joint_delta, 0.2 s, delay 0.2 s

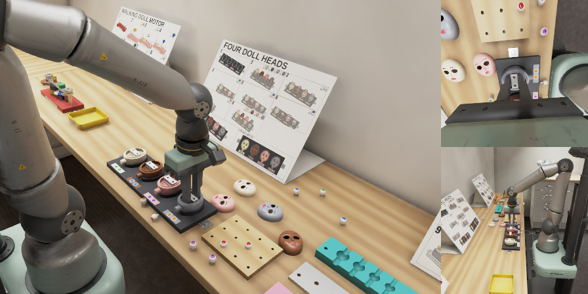R joints -17 -13 -34 136 -9 55 -101, 302 -103 52, 0 0 -100, -100 1 0, 17. Torso joints 325. Base. Camera -98 -594 558, 60 61 -52, 73 -68 5

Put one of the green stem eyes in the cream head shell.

R501493503493497514502500 B500500500
